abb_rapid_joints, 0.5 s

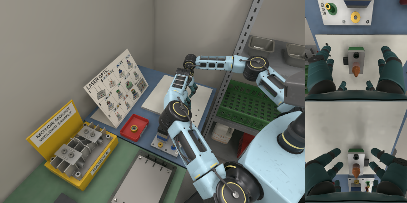R joints 101 20 -111 60 -72 81 8, 595 -154 84, -1 0 -100, -89 -46 1, 66, tips 19 -42 126, 19 40 125, -19 40 125, -19 -41 125. L joints 101 -5 -110 53 -69 80 81, 538 -45 82, 0 0 -100, 89 45 0, 112, tips 18 66 131, 19 -66 131, -19 -66 131, -19 66 131. Torso joints 657. Base. Camera 80 473 825, 56 -41 -72, -59 -81 0
T_ROB_R: MoveAbsJ [101.1,20.5,-111.4,59.8,-72.0,80.8,8.4], vmax, fine, tool0;
T_ROB_R: g_MoveTo 66.2;
T_ROB_R: Set_thumb [18.5,-41.9,126.1];
T_ROB_R: Set_index [18.6,40.4,125.2];
T_ROB_R: Set_middle [-18.6,40.4,125.2];
T_ROB_R: Set_ring [-18.6,-40.5,125.3];
T_ROB_L: MoveAbsJ [100.6,-5.2,-110.2,53.2,-68.9,79.8,81.4], vmax, fine, tool0;
T_ROB_L: g_MoveTo 111.7;
T_ROB_L: Set_thumb [18.4,65.8,131.0];
T_ROB_L: Set_index [18.6,-65.8,130.6];
T_ROB_L: Set_middle [-18.6,-66.3,130.5];
T_ROB_L: Set_ring [-18.6,65.9,131.2];
Set_torso [656.5];
Set_base [0.0,0.0,0.0];

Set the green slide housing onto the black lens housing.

T_ROB_R: g_MoveTo 111.7;
T_ROB_R: Set_thumb [18.5,-65.3,131.5];
T_ROB_R: Set_index [18.6,65.5,131.6];
T_ROB_R: Set_middle [-18.6,65.4,131.5];
T_ROB_R: Set_ring [-18.6,-65.6,131.7];
T_ROB_L: Set_index [18.6,-65.1,131.0];
T_ROB_L: Set_middle [-18.6,-66.2,130.6];
T_ROB_L: Set_ring [-18.6,65.5,130.8];
Set_base [0.2,0.0,0.0];
